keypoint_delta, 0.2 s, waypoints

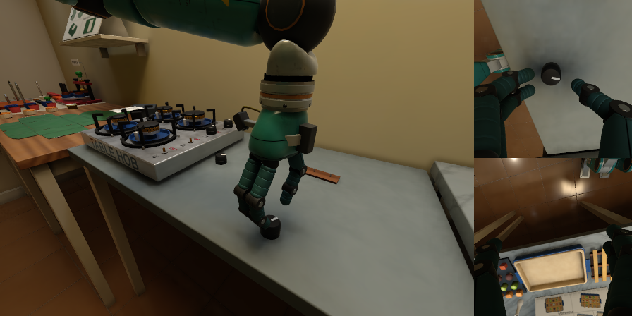R 399 -32 -308, 0 100 0, -71 0 71, 126, tips 0 -75 146, 12 74 147, -12 74 147. L 55 189 225, -1 100 0, 77 1 64, 45, tips 0 32 145, 12 -31 147, -12 -31 147. Base. Head 45 26. Camera 242, 0 44 90, 100 0 0

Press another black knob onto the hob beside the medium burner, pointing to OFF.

R500500500 L500500501503500502496500496t500500500i500499500m500500500 B500500500 E499500
